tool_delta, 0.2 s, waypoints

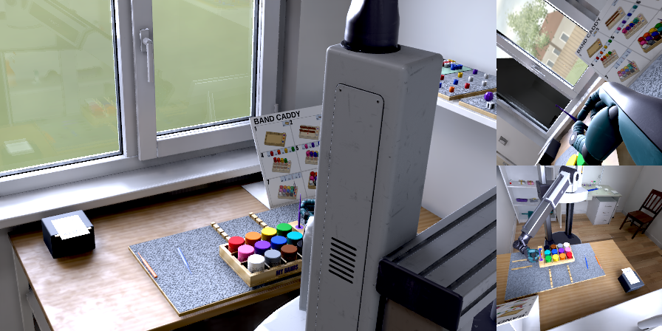R 162 883 1647, -97 -14 -20, -19 -7 98, 0, tips 17 39 104, 19 54 103, 7 34 79, -8 30 72, -17 31 64. Base. Camera 1000, 1 41 91, 100 -3 0

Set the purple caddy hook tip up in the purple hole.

R491499499500500500500t500501499i500499500m500500500r500500499l500500501 B500500500
